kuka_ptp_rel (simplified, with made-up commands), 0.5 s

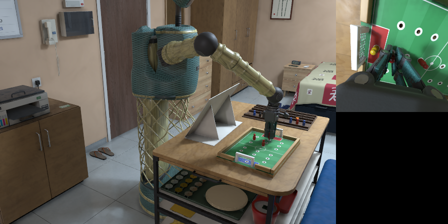R joints 115 47 36 99 105 53 53, 746 -368 52, 0 0 -100, -25 -97 0, 10. Torso joints 725. Base. Camera 827 -1996 749, -37 86 -34, 92 39 -1

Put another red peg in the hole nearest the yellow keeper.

PTP_REL {A1 -0.97, A2 -0.25, A3 -0.11, A4 -0.46, A5 -0.32, A6 -0.83, A7 0.03}
GRIP(0.0)
